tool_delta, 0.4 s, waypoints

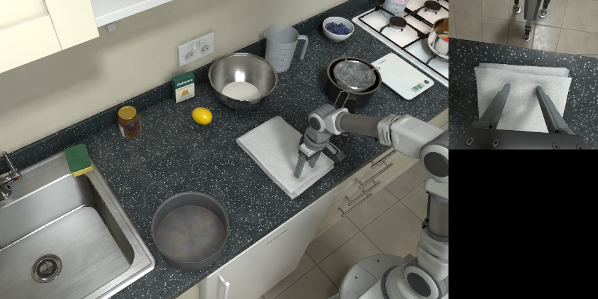R 303 1034 703, 0 100 0, -78 0 -62, 56. Camera 1059, 4 80 60, 100 -5 0

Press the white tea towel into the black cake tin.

R500500511500499500490
